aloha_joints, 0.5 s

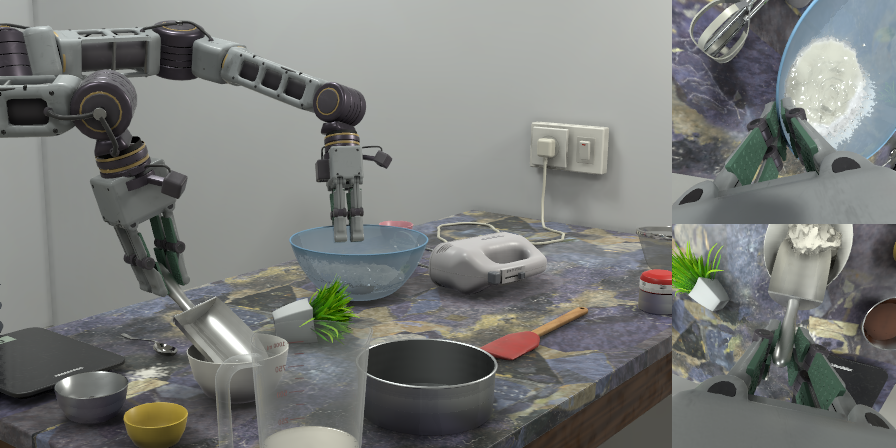R joints 86 7 -86 53 93 -76 53, 717 61 136, 7 27 -96, -13 -95 -28, 21. L joints 107 79 -121 80 111 -61 44, 594 584 82, 28 -23 -93, 72 -60 36, 6. Torso joints 261. Camera 1694 -743 472, -63 74 -21, 76 65 0
[1.874, 1.376, -2.110, 1.389, 1.938, -1.072, 0.767, 0.05, 1.509, 0.123, -1.496, 0.923, 1.623, -1.332, 0.922, 0.19, 0.261]

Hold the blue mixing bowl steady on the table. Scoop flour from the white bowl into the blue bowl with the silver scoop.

[1.875, 1.382, -2.107, 1.390, 1.946, -1.068, 0.759, 0.00, 1.529, 0.214, -1.633, 1.226, 1.329, -1.158, 1.100, 0.00, 0.261]
